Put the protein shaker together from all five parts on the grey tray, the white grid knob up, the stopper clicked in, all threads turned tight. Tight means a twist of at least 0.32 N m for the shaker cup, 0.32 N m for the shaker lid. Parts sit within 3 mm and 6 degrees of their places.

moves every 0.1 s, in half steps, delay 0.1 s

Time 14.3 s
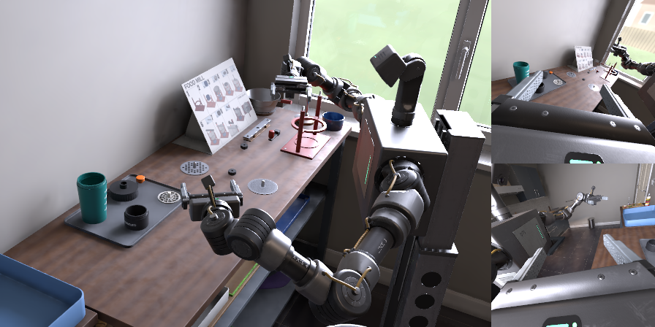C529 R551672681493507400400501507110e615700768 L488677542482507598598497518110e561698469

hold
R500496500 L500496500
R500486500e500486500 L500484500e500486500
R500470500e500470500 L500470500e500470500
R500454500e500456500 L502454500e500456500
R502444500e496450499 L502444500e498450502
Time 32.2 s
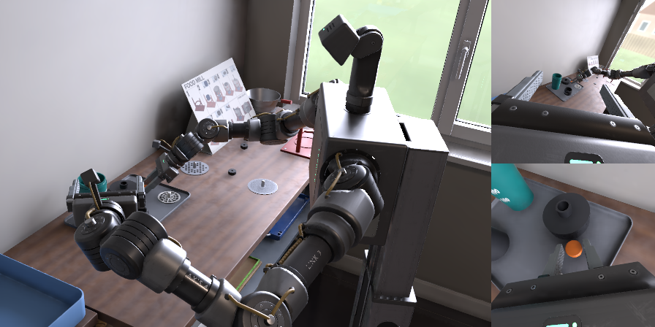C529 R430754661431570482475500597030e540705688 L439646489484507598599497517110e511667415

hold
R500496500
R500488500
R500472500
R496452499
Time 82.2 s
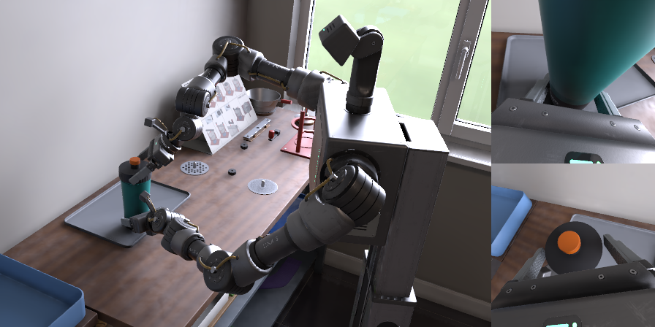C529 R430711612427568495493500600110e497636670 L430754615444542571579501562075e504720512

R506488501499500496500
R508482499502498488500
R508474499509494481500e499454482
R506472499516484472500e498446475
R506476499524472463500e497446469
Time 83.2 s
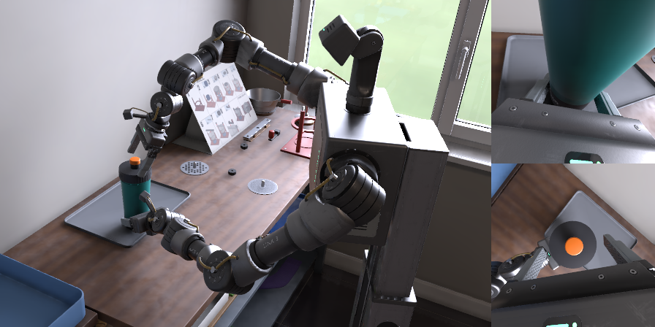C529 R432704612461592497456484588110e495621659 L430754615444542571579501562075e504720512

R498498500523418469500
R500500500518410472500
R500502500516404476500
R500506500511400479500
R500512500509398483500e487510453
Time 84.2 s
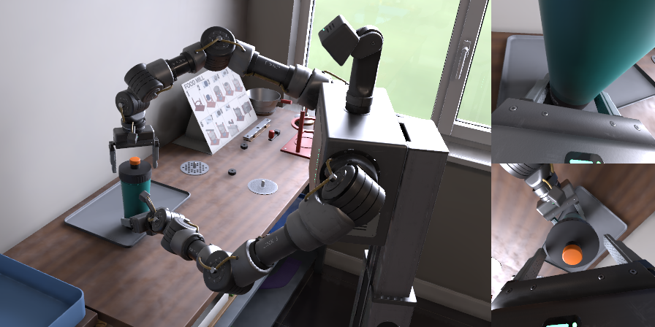C529 R432708612499600500406500465110e488620635 L430754615444542571579501562075e504720512

R500508500
hold
hold
hold
R500500500500500500477
hold
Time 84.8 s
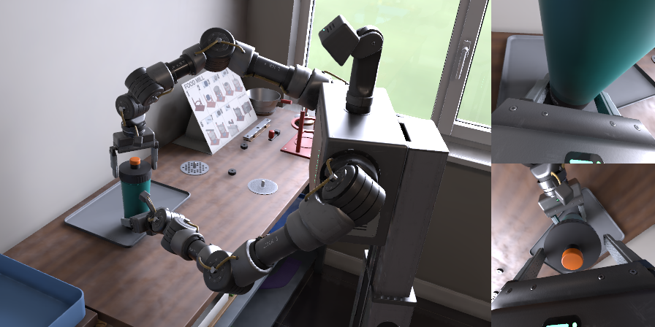C529 R432711612500600500413500450110e488621635 L430754615444542571579501562075e504720512

hold
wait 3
R500500500500500500490
hold
R500502500500516500500
R500504500500544500500
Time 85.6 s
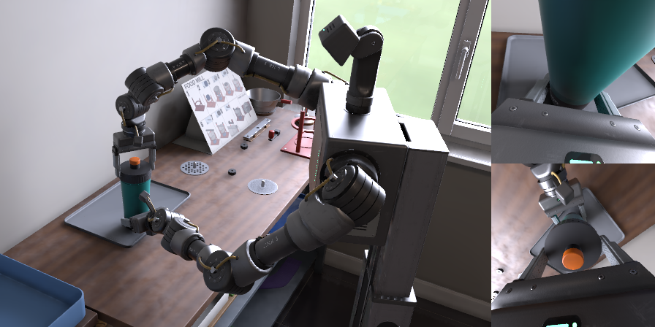C529 R432711612500600500414500450095e488621635 L430754615444542571579500562075e504720512

R500506500500576500500
R498506500500604498500
R498506500500622498500
R500506500500628498500
R500506500500628500500e496520510
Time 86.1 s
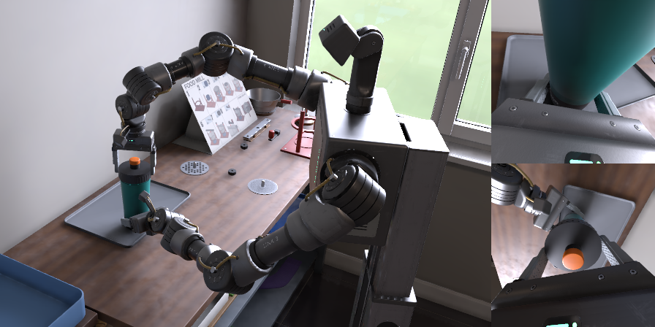C529 R432711612500600500401500514095e487625636 L430754615444542572579500561075e504720512

R502506500500630500500e499508506
R500506500498630500500e498506502
R500506500498630498500e498506500
R500506500498630498500e498504498
R500506498498630498500e500502500
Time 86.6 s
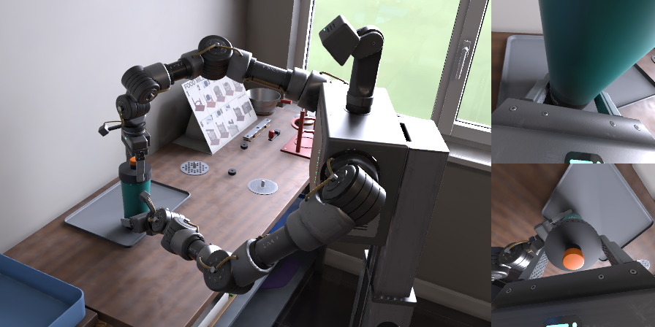C529 R432711612500600500466499594095e486627637 L430754615444542571579501561075e504720512

R500506498498630500500e499504504
R500506498498630500500e498506502
R500506498498630500500e499504504
R500506498498630500500e500502502
R500506498498630500500e499504504
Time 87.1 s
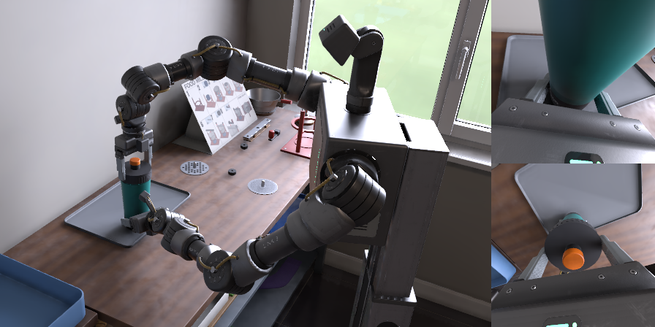C529 R432711612500600501568500573095e486628637 L430754615444542571579501561075e504720512

R498506498498628500500e500504502
R498506498498630500500e500504502
R498506498498628500500e500502502
R498506498498628500500e499504504
R498506498500630500500e499508504
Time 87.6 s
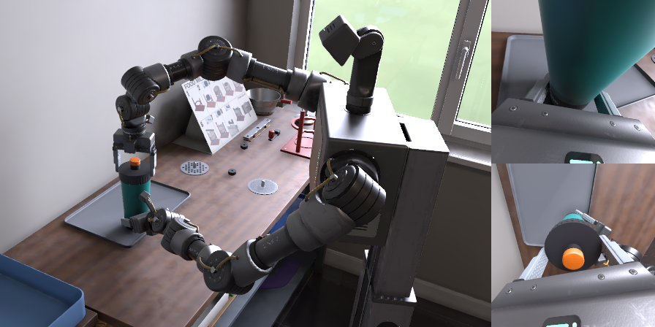C529 R432712612500600501599500484095e486628637 L430754615444542571579501561075e504720512

R498506498500630500500e500504502
R498506500500632500500e501502504
R498506500500620500500e501502504
R498506500500602500500
R498506500500570500500e499508504
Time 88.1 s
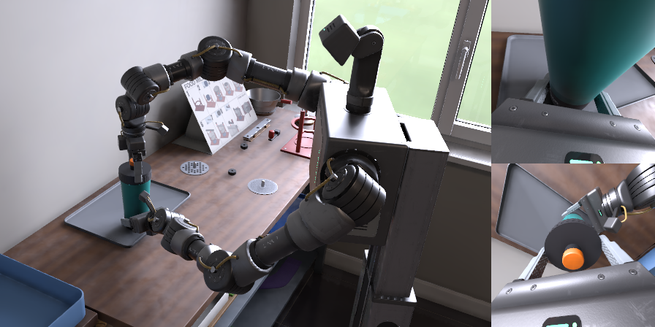C529 R432712612500600500523500403095e486628637 L430754615444542571579500562075e504720512

R498506500500536500500
hold
hold
R498504500500500500511
hold
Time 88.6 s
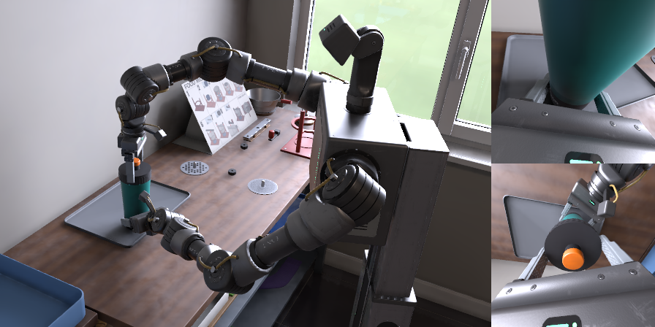C529 R432712612500600500492500400095e486629637 L430754615444542572579500561075e504720512

R498502500
R500498500500496502500
R500496500500474502500
R500498500500446500500
R500500500500416500500
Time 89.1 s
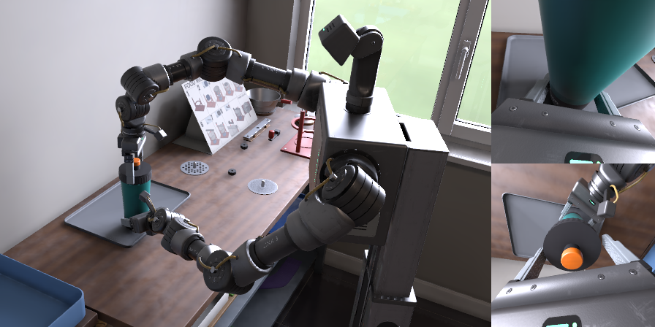C529 R432712612500600500498500400106e486628638 L430754615444542571579501562075e504720512

R500500500500396500500e505474493
R500500500500386500500
R502500500500382500500e503482492
R500500500498382500500e502496500
R500500500498384500500e500502502
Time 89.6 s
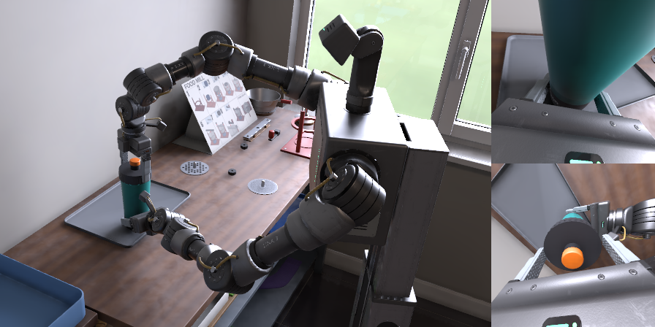C529 R432712612500600500574500433106e487623636 L430754615444542571579501561075e504720512

R500500502500384500500e500500500
R500500500500382502500e500498500
R500500500500382502500e498502500
R500500500500382500500e500502500
R500500500500382500500e500500498
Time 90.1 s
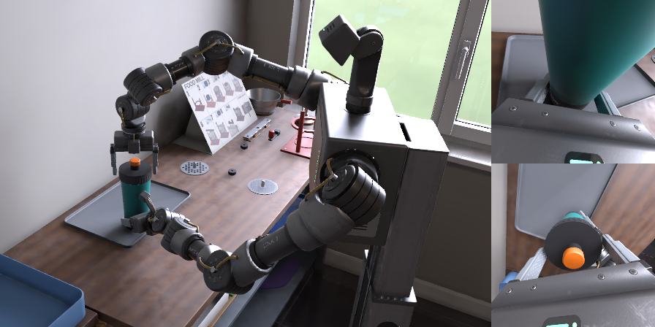C529 R432712612500600500597500525106e487623636 L430754615444542571579501562075e504720512

R500500500500382500500e500500498
R500500500500382502500e500500502
R500500500500382502500e499502504
R500500500500382500500
R500500500500382500500e498502498
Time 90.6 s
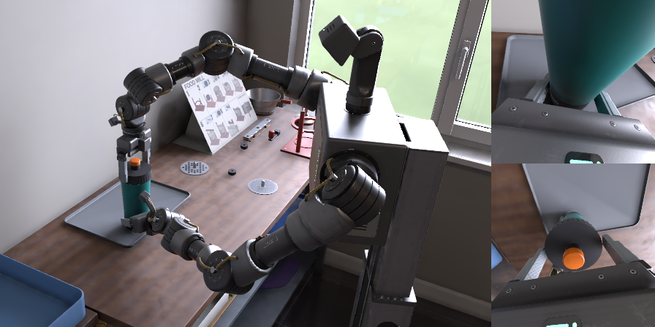C529 R432712612500600500541500591106e487624636 L430754615444542571579501561075e504720512

R498500498500382500500e500502500
R500500500500386500500e499506504
R500500500500400500500
R500500500500420500500
R498500500500454500500
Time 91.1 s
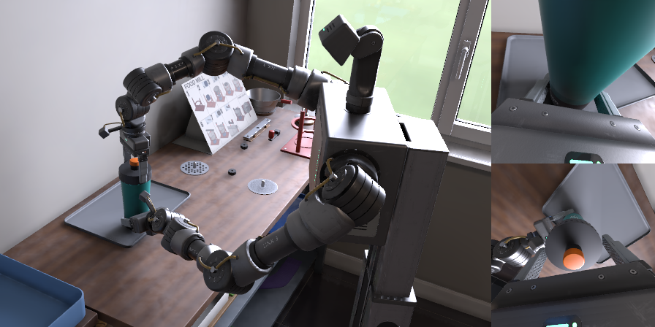C529 R432712612500600500441500581106e487624636 L430754615444542571579501562075e504720512

R500500500500480500500
hold
hold
hold
R500500500500502500481
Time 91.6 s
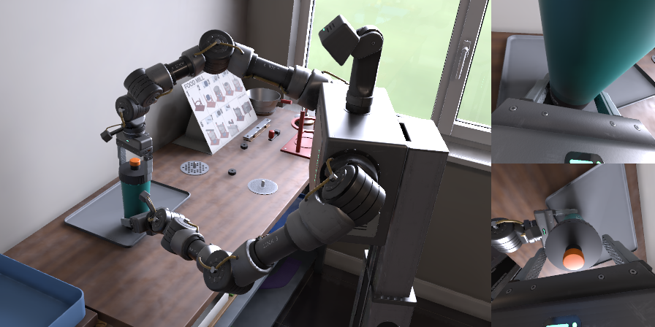C529 R432712612500600500425500566106e487622635 L430754615444542571579501562075e504720512

hold
hold
hold
hold
hold
R500502500500514500500
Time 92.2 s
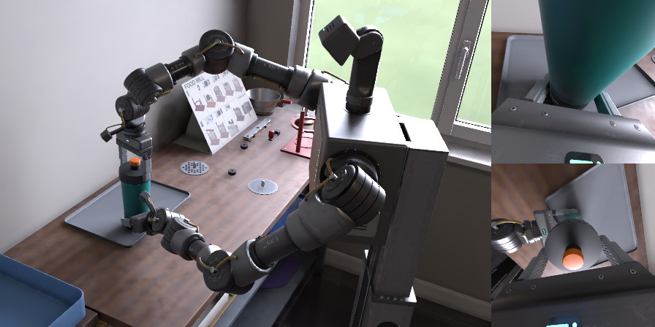C529 R432712612500600500426500567095e487622635 L430754615444542571579501561075e504720512

R500504500500538500500
R500506500500570500500
R500506500500596500500
R500506500500612500500
R500506500500616500500
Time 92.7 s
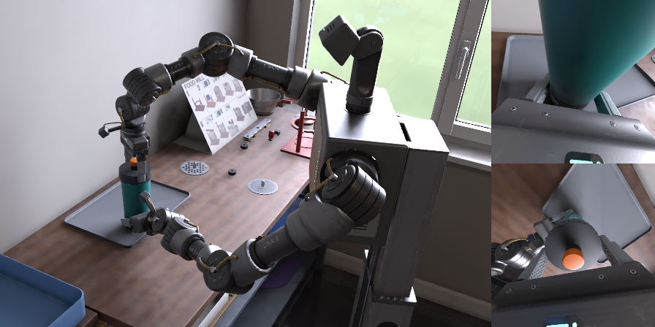C529 R432712612500600500459500591095e487625636 L430754615444542572579501561075e504720512

R500506500500618500500e497516506
R500506500500618500500e500504502
R500506498500620500500e500500500
R500506498500620498500e498506498
R500506498500618498500e498506498
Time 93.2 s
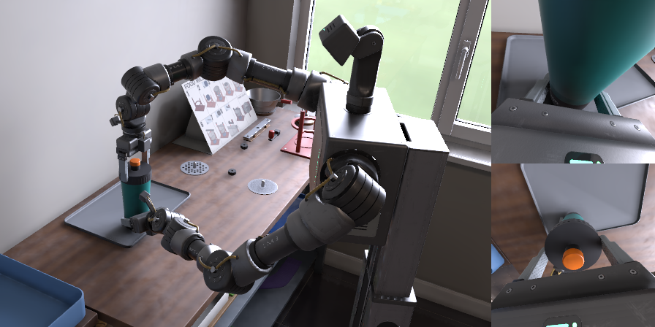C529 R432712612500600500553500585095e486628638 L430754615444542572579501561075e504720512

R500506498500618500500e500500500
R500506498500620500500e500500500
R500506498498620500500e498504500
R498506498498618498500e498506498
R498506498498618498500e500504500
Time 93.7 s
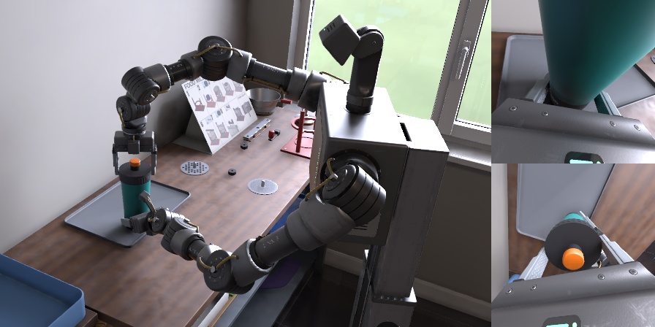C529 R432712612499600501600501501095e486628638 L430754615444542572579500561075e504720512

R500506498498618500500e498506502
R500506498498618500500e499504504
R498506498498618500500e500504502
R498506498498620500500e498504500
R498506498498608500500e498502500
